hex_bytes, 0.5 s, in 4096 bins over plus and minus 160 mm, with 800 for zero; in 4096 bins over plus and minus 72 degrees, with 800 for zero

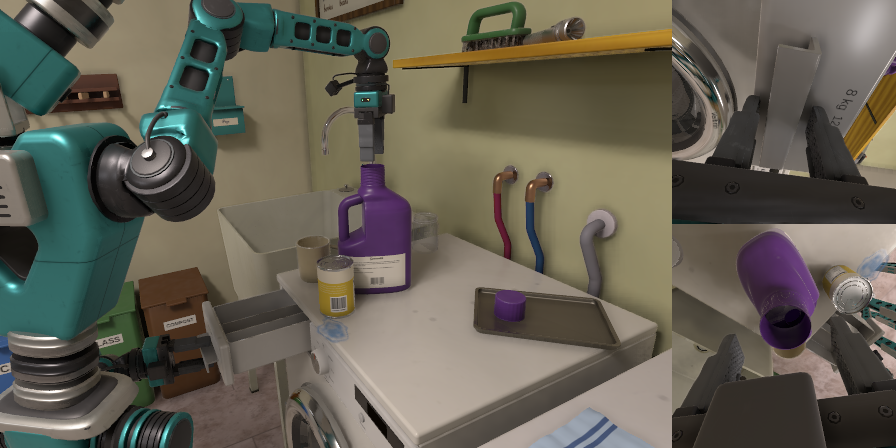R 70 147 902, 0 100 0, -30 0 -95, 80. L -312 553 801, 97 0 23, 0 -100 0, 43. Camera 1311, -2 32 95, 100 5 0

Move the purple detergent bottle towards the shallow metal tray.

8117FDA0F8008008004057B480961980080080067E
